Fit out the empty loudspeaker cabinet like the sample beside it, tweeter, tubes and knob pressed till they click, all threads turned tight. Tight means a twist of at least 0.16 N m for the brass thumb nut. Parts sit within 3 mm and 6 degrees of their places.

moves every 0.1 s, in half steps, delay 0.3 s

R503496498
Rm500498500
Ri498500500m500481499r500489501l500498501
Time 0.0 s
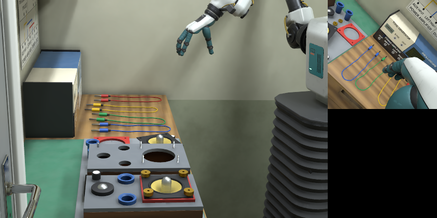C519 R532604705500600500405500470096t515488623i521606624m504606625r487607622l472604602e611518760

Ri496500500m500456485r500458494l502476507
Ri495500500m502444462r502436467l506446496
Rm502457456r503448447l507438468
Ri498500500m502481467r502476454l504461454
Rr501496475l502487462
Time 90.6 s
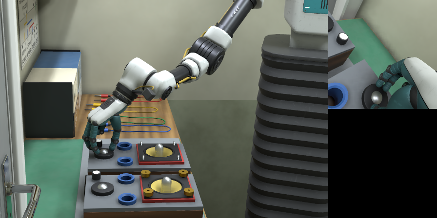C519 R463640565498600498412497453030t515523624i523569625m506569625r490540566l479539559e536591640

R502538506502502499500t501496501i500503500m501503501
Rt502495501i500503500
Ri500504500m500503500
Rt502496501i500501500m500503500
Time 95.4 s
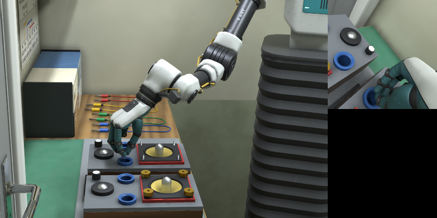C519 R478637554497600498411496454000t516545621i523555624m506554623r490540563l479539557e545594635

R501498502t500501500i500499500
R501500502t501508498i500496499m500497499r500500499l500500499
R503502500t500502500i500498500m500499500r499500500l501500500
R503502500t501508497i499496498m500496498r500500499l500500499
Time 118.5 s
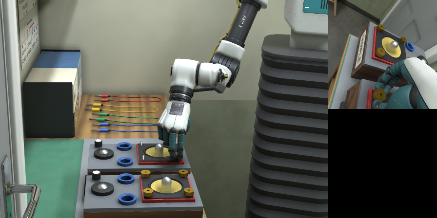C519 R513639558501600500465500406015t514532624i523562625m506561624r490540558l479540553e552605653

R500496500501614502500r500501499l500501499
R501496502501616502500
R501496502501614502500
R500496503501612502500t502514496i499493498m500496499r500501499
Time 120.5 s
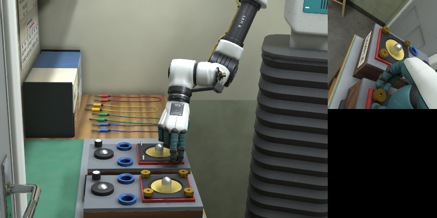C519 R513640558499600501493501400027t515525624i524568625m506568625r490540564l479539557e550605653

R504494499499410496500i500494500
R504494499498450497500t500503501m500496501
R503494500499498498500t500500501
R502496503501552502500t500503499i500498499m500499499
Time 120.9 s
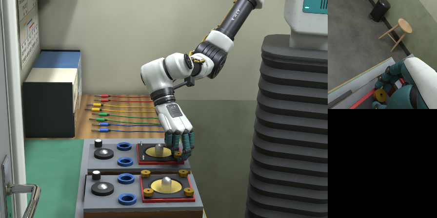C519 R514640558499600500562501421021t515529624i524564626m506565625r490540566l479539559e538596645

R502498503501588502500t500509497i499496499m500498498r500501498l500501498
R504498502500604500500t501514496i499494498m500496497r500500497l501500497
R502496499499606498500t502514495i498493497m500494497
R502496499498608501500t503513496r500500497l501501498
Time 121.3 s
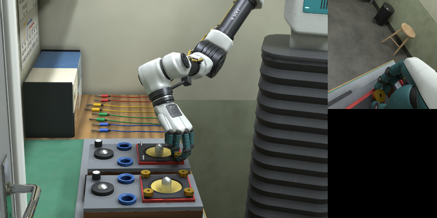C519 R514640558500600501544501410017t515530624i524561625m506562625r490540566l479539559e539597648

R502496499500610503500t503514496i498491497m500492497r500500497l500500498
R500496500501612502500m500493498l500500498
R500496500500612500500t502514496r500500497l500500498
R500496500501612502500t501514496l500501498
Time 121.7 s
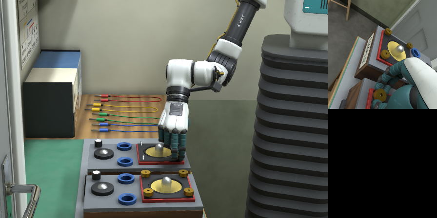C519 R514640558500600500477500403014t515532623i523561625m506562624r491540562l479540556e549604653

R501496502501612502500
R501496502501612502500r499501498l500501498
R501496502501612502500t501513496i499492498m500495498
R502496503501612502500t501509498i499494499m500497499r500501498l500501498
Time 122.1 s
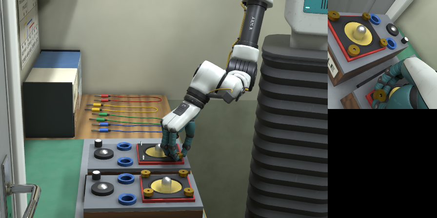C519 R513640558501600500409501459014t515531624i523560625m506561624r491540559l479540553e568606641

R502496503501606502500t501508498i499495499
R502494503501568502500t500503499i499498499m500499499r500500501l500500501
R502496503500522500500t500499500i500501500m500501500
R502496503499462498500t500497500i500503500m500503500
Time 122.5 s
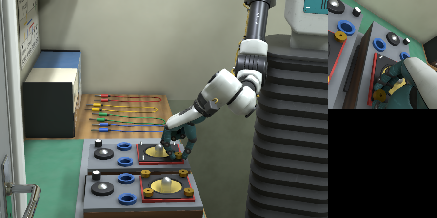C519 R513640558500600500407500537015t515531624i524560626m506561625r490541557l478541551e569595623

R502496503499414498500t500496500i500505500m500505500
R502496503500392500500
R501496502500386503500i500504500m500503500r500500501l500499501
R502498499498384501500i500503500m500502500r500499504
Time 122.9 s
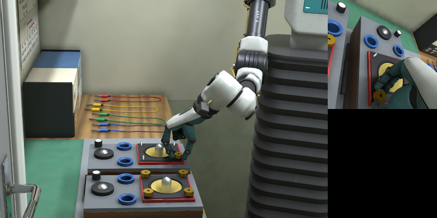C519 R513640558501600500402501520021t515528624i524563625m506564625r490541558l478541553e570598628

R502498499500386500500t500499500l501498503
R502496499500386500500r500500504l501498503
R502496499499388498500r500501504l501498503
R504496499499388498500l500500502
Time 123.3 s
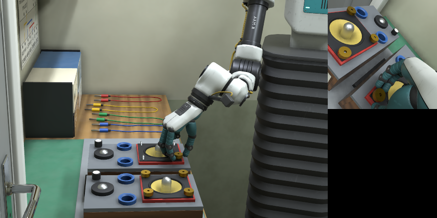C519 R513640559500600501414500449026t515526624i524567625m506567625r490540561l478540554e568606641

R504496499499390498500r500500502l500500502
R503496500499394498500m500501501r500500501
R503494500499394498500t500501500i500498500m500499500l500501502
R503494500500396497500t500504500i500495500m500496500
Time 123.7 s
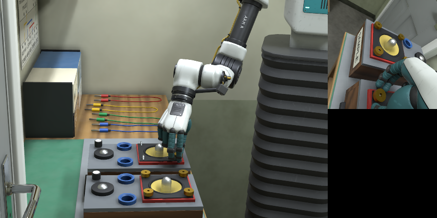C519 R513640558499600501478501402027t515526624i524568625m506568625r490541565l479538557e554606652

R503494500500398497500i500495500m500495500
R503494500499418496500t500504500i500495500m500496500
R503494500498458497500t500503500m500496500
Rt500502500m500499500
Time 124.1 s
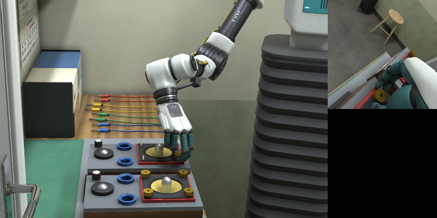C519 R514640558499600501559501420021t515528624i524564625m506565625r490540566l478539559e538595644

Rt500508498i499497499m500498499r500500498l500500498
Rt501514496i499494498m500496498r500500497
Rt501516495i499493497m499494497l501500497
R504496499500508500500t501512497i499494498m499495498r500500497
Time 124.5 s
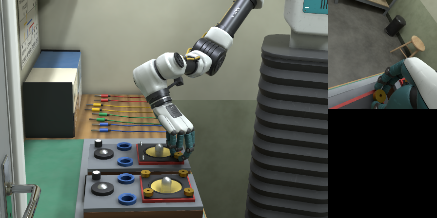C519 R514640558500600500573500432018t515529624i524561625m506562625r490540565l478539559e537591639

R503496500501542502500t500511498r500500497l501501498
R502496499501578502500t500514496m500495498l501501498
R503496500500598500500t501515495i499493498m500494498r500500497l500500498
R502496499498602501500t501516495l500500498
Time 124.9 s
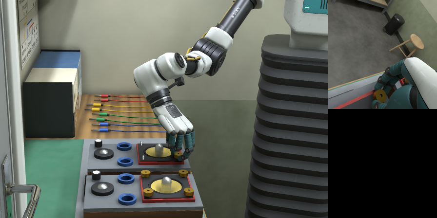C519 R514640558500600500569500428015t516530624i524560625m506561624r490540562l479539556e537592640

R502496499498604501500r500501497l500500498
R500496500498604501500m500493497l500501498
R500496500500606500500
R500496500501610502500t502515495r499501498l500501498
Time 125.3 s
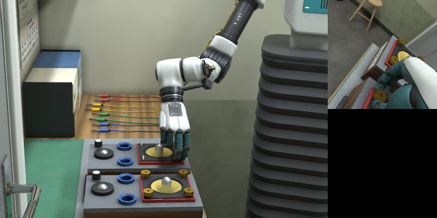C519 R514640558500600500505500400014t515531624i524560625m506561625r490540559l479540554e544601652

R500496500501612502500
R500496503501612502500
R500496503501612502500
R500496503501614502500t502512496i499494498m500494498r500502499
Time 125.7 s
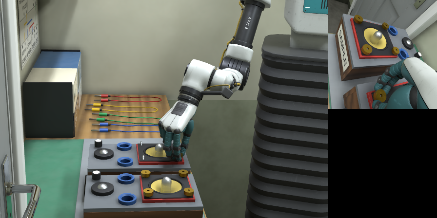C519 R514640558501600500433500426014t515531624i524560625m506562625r490542557l478541552e560607649

R501496504501612502500t502510497i499496498m500495498
R501496504503612500500t502511497i499495498r500501500
R502496503501590502500t500506498i499498499m500497499
R502494503501548502500t499500500i500500501m499500500r500499500
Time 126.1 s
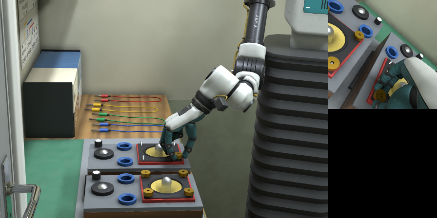C519 R513640558501600499400501499014t515531624i524560625m506562625r490543556l478541551e570603635

R502494503500492500500t500498500i500502500m500502500
R502496503499434498500t500496500i500504500m500504500
R502498503499400498500i500504500m500505500
R502496503500388500500i500503500
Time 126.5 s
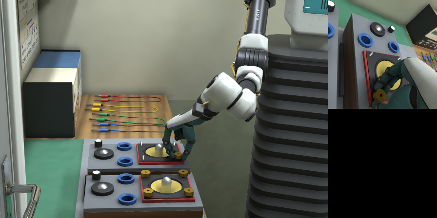C519 R513640558500600500412500547017t515529624i524561625m506562625r490543556l478541551e569592620

R503496500498386501500i500504500r500499502l500499501
R502498499498386501500r500499504l501497503
R502498499498386501500m500501500l500498505
R502496499499386498500t500499500r500499506
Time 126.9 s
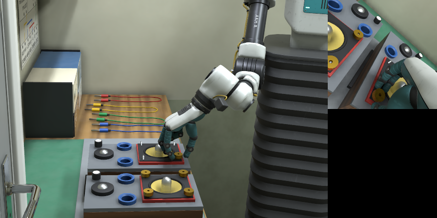C519 R513640559501600501405501468025t515526624i524565625m506567625r490542556l478541551e569605639

R504494499499386498500i500501500r500499505l500500502
R504494499499390498500r500500504l501500502
R504496499499392498500r500500502
R503496500499394498500r500500502
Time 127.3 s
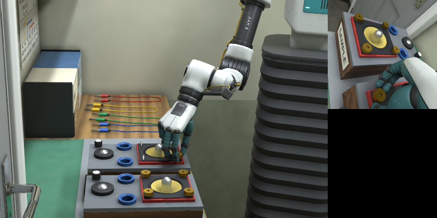C519 R513640558500600501450501413027t515526624i524568625m506568625r490541561l478539556e560607649

R503496500499396498500t500503500i500496500m500496500l500500503
R503496500499396496500
R503494500499404496500r500500501
R503494500499442498500t500503500i500496500m500496500
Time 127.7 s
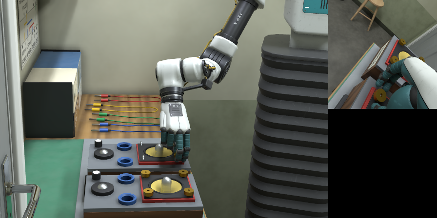C519 R513640559499600501526501403028t515525624i524568625m506568625r490540565l479539557e544601651

R503494500499488498500
R504496502500542500500t500500501
R502496503500584500500t500503500i499500500m500500499l500500499
R504496502500602500500t501509498i499497499m500498499r500500497l500500498
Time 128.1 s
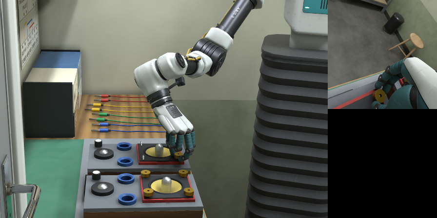C519 R514640558500600500572500430019t515528624i524563625m506563625r490540566l479539560e537592640

R503496500500606500500t502515495i499494498m500494497l501500497
R502498499500608500500i499494498r500500497
R502498499498610501500t501514496i499493498m499490497r500500497l501501497
R502496499500610503500t501513496m499490497r500500497
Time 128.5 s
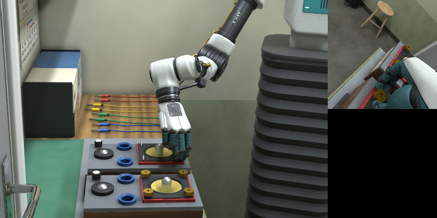C519 R514640559500600501521501402016t515531624i524562625m506563625r490540565l478539558e541599650

R500496500501612502500r500500497l501500498
R500496500501612502500r500500497l500500498
R500498503501612502500
R501498502501612502500t499510498i499496499m500494498r500501497l500500498
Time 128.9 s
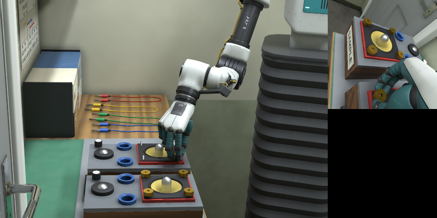C519 R514640558501600500436500423014t516532624i524560625m506562625r490540561l479540555e561607649

R500496503503612500500t499509498l500501498
R502496503503612500500
R502498503501608502500i499497499
R502496503500576503500t500504499i500499500m500498499
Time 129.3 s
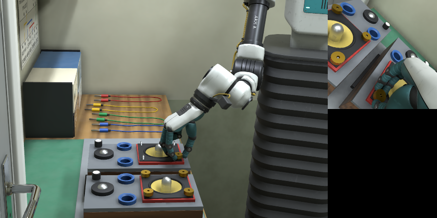C519 R513640558501600500400501495015t515531624i524560625m506561625r491541558l479540552e570602633

R504496505500534500500t500499500i500501500m500501500r500500501l500499501
R504496505500474500500t500497500i500503500m500503500
R502498503500422500500t500496500i500505500m500505500
R502498503500394500500t500496500
